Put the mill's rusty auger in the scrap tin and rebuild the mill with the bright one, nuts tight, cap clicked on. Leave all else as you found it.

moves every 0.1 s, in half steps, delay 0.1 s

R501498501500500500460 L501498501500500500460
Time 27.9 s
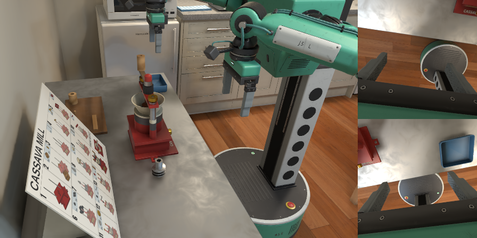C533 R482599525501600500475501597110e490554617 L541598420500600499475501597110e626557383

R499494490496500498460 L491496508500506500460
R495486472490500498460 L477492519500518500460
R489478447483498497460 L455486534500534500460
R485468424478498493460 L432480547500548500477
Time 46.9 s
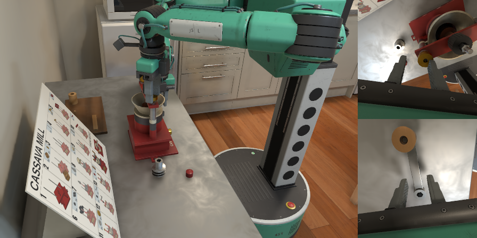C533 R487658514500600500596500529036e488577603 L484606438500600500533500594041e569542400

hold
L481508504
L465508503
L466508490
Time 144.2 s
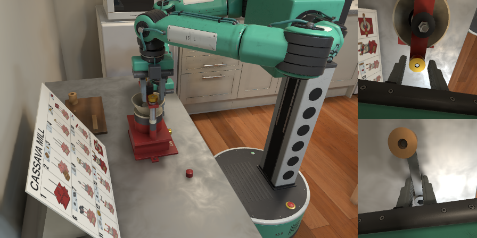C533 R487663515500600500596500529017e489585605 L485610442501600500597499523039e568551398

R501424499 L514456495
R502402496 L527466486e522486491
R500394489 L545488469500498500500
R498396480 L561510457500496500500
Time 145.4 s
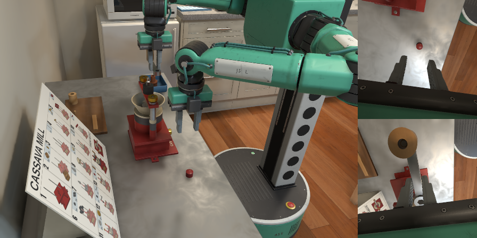C533 R482605493501600500596500529017e491555582 L513628421500600500597500526039e599561385

R486440417 L514598492
R486446417 L510594496
R489466429 L506578500499498501500
R491488446 L503556500e483512505
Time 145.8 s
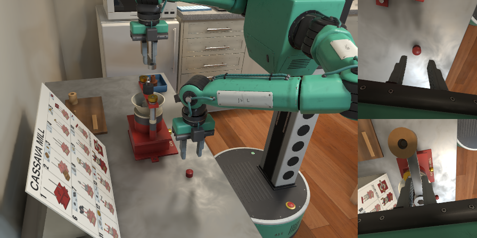C533 R479593474501600500596499529017e498550563 L515649419500600501596499528039e598568384

R494512470 L501528501
R496524490 L501506504500500500500
R500518500
hold
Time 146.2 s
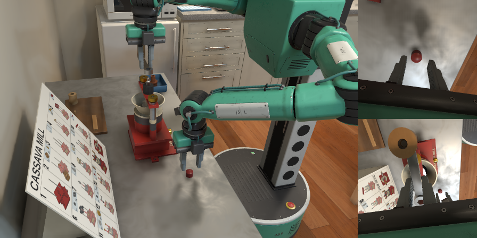C533 R477597468500600500596500529017e500552558 L515655419500600500596500528039e597569385

hold
hold
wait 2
R500500503
R500504503
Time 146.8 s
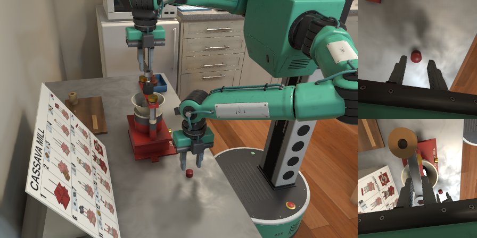C533 R478597467500600499596500529017e500552557 L516655419500600500596500528039e597569385

R501508501
R501508501
R503506503
R503506503
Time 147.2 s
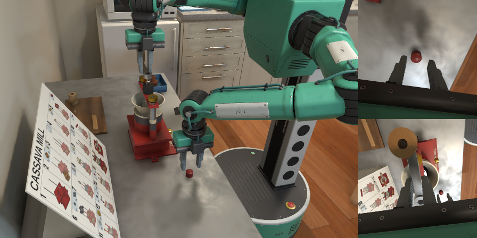C533 R477599467500600500596500529017e500554557 L515655419500600500596500528039e597569385

R503506503
R501506504
R501508504
R501508504
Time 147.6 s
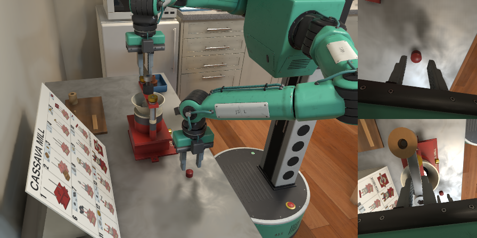C533 R477601467500600499596500529017e500555558 L515655419500600500596500528039e597569385

R503506503
R503506503
R503508503
R501506501
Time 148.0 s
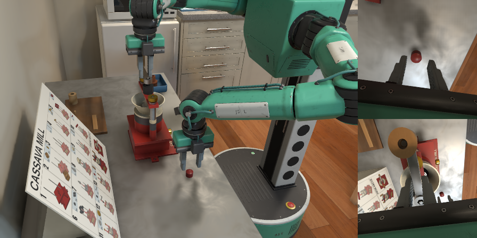C533 R477603467500600500596500529017e499556558 L515655419500600500596500528039e597569385

R501506501
R503506503
hold
hold
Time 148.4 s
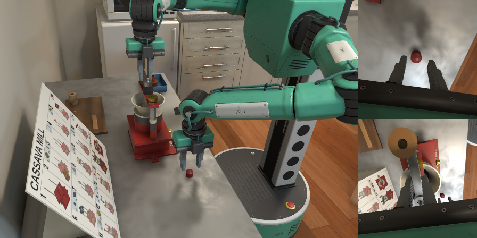C533 R477605467500600500596500529017e499557558 L515655419500600500596500528039e597569385

R503500503501500499519 L499512501
L497528500
R501500501500500500500 L499534499
L500530500
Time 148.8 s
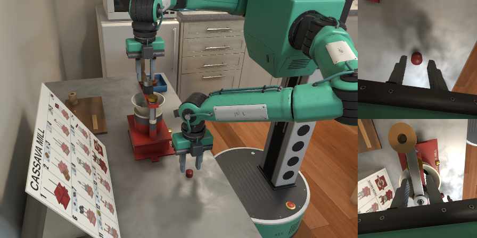C533 R477606467501600500596499529036e499557557 L515659419500600500596500528039e596570385

L501516501
hold
hold
hold
hold
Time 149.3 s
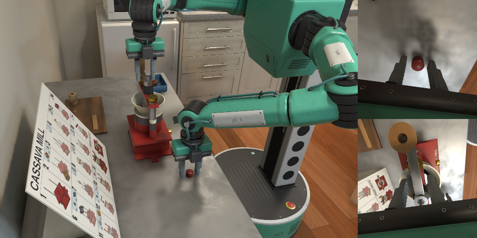C533 R477606467501600500596500529036e499557558 L515662418500600500596500528039e595571385

L501498501499500501461
hold
L503498503500500500500
hold
hold
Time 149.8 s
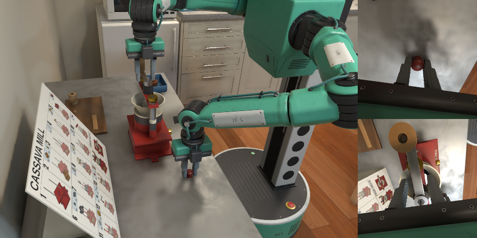C533 R477606467501600500596500529036e499557558 L515662418500600500596500528022e595571385

hold
R503486503500500500524 L501484501
R503466503 L501462501
R501448510 L500434506
R499436520 L500408508
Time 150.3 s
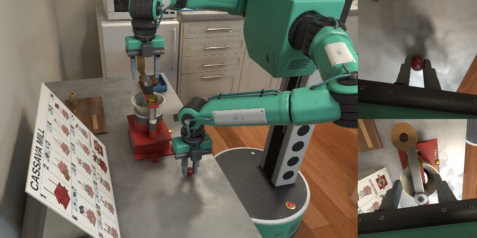C533 R477601467501600500596499529060e500554558 L515657418500600500596500528022e597569385

R497436538 L495394510e506464500
R493444561 L491390514
R488460582 L488390519
R486474594 L483392526
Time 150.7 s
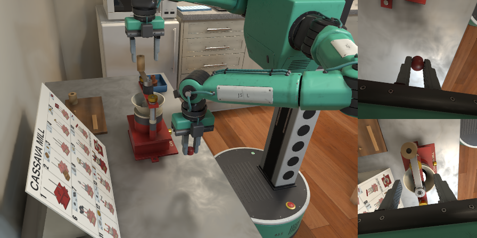C533 R476589477500600500596500529060e496548569 L513635420499600500596501529022e598562385

R486488600 L476396533
R486498600 L469402540e457460515
R486502600 L463410548e444456522
R488502601 L455418558e435460527
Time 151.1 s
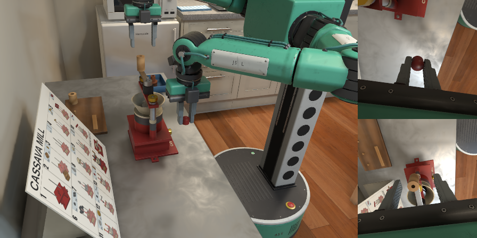C533 R473587498500600499596500529060e491548590 L507613428500600500596500529022e590554388

R488502593 L448430564e424464535
R490502577 L441442571e419466542
R495500554 L438452577499502501500e415468549
R498500524 L436458578e414472555
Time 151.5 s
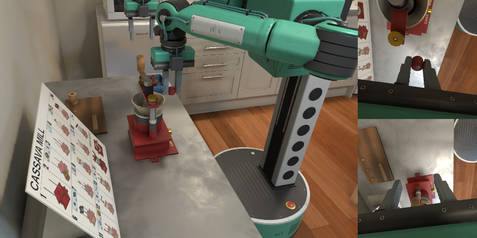C533 R470588516500600499596500529060e490549606 L495599442500600500596500528022e574546397

L439466575e421474556
R503498500 L444478569
L457494553
L476512533500500500500
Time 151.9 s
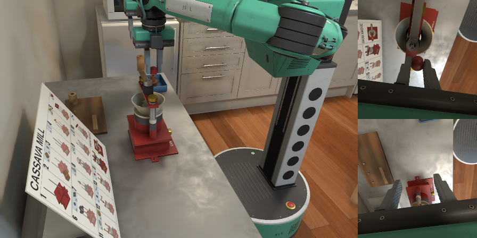C533 R470588518501600500596500529060e490549607 L482593458500600499596500528022e559542407

L492516512
L500508503
hold
hold
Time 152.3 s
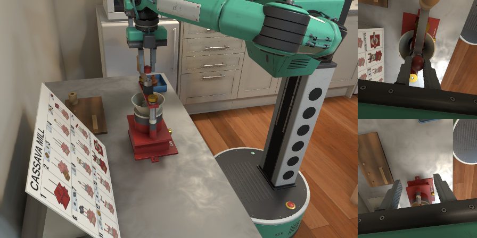C533 R470588518501600500596500529060e490549607 L479595461500600500596500528022e558543408

hold
L503500500
L503502497
L503504494
L505504493
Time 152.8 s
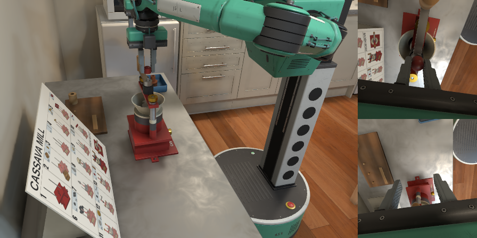C533 R470588518501600500596500529060e490549607 L479596460500600500596500528022e558543408

L505504493
L503504494
L503506497
L504508499
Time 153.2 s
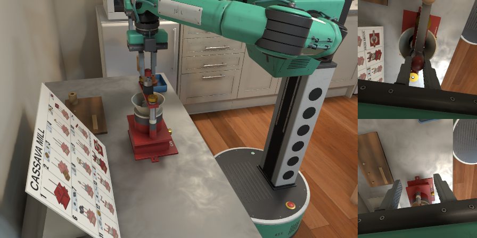C533 R470588518501600500596500529060e490549607 L480597458500600500596500528022e559544407

L503508500
L501508501
L501508501
L503508503
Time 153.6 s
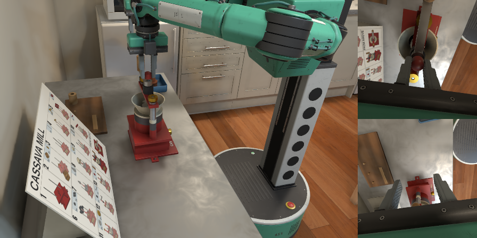C533 R470588518501600500596500529060e490549607 L480600458500600500596500528022e559545407

L501508501
L501508501
L501508501
L501512501
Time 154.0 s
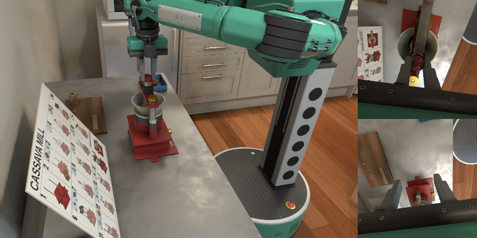C533 R470588518501600500596500529060e490549607 L480601458500600500596500528022e559546406

L501498501
hold
hold
hold
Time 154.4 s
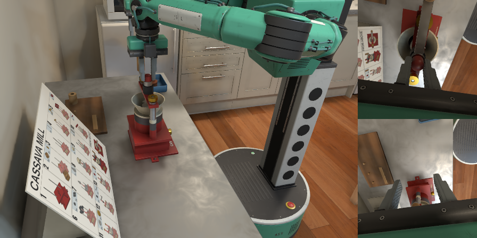C533 R470588518501600500596499529060e490549606 L480601458500600500596500528022e559546406

hold
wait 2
L501502501
L501506501
L501510501
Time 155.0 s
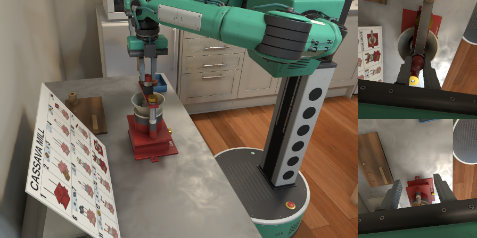C533 R470588518500600500596500529060e490549607 L480601458500600500596500528022e559546406

L501514501
L501518501501500499500
L501522501
L503524500
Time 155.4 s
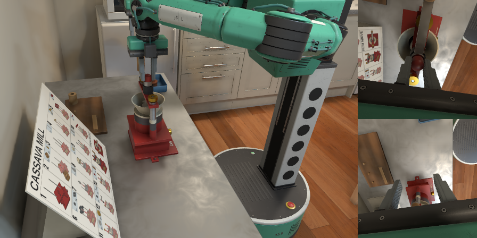C533 R470588518500600500596500529060e490549606 L480601458499600500596500528022e558547406

L503528500
L500498500
hold
hold
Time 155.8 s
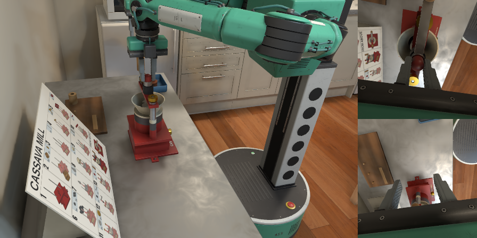C533 R470588518501600500596499529060e490550606 L480602458501600501596499528022e558547406

hold
L504498502499500501500
hold
hold
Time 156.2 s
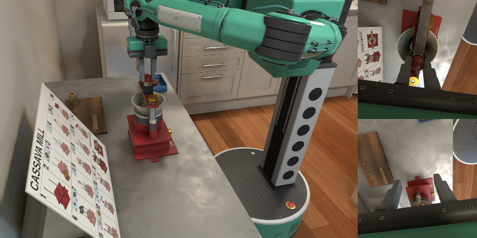C533 R470588518501600500596500529060e490549607 L480601458500600500596500528022e559547406

L501498501
hold
L504494502
hold
L501494501
L501494501
